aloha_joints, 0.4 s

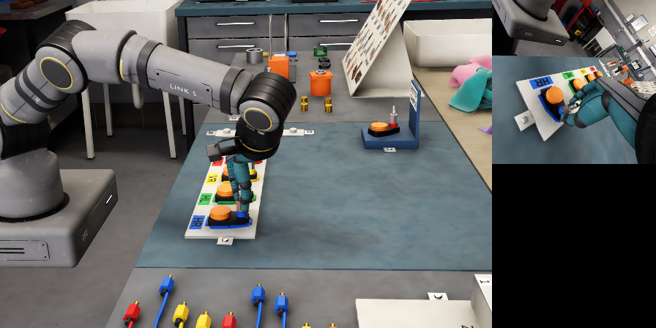R joints 41 50 29 60 7 99 -129, 476 -135 45, 0 0 -100, -37 93 0, 13, tips 13 21 105, 13 57 105, 5 37 62. Torso joints 470. Base. Camera 574 -1055 469, -9 93 -37, 100 8 -4
[0.724, 0.864, 0.504, 1.041, 0.116, 1.734, -2.256, 0.16, 0.013, 0.021, 0.105, 0.013, 0.057, 0.105, 0.005, 0.037, 0.062, 0.470, 0.000, 0.000, 0.000]

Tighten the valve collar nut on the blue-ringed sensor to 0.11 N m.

[0.724, 0.864, 0.504, 1.042, 0.116, 1.733, -2.255, 0.02, 0.013, 0.030, 0.105, 0.013, 0.050, 0.105, 0.005, 0.037, 0.062, 0.470, 0.000, 0.000, 0.000]
